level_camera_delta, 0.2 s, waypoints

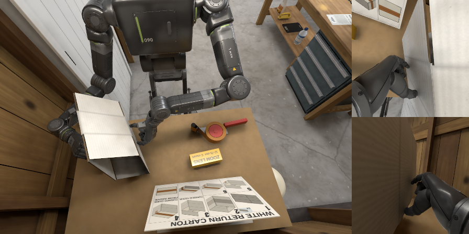R -346 680 200, 83 52 -18, 30 -70 -65, 51, tips 4 4 123, 15 95 125, 6 44 74, -10 40 66, -22 39 59. L -222 714 277, -84 51 18, -30 -71 64, 49, tips 8 -4 124, 13 -93 125, 6 -44 74, -10 -40 66, -22 -39 60. Base. Camera 874, -4 89 45, 100 4 0

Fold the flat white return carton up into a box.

R488543494500499497492t528504501i504493501m500500500r500500500l500500500 L514500506499499502497t514497501i507499500m500500500r500499499l500500500 B500500500
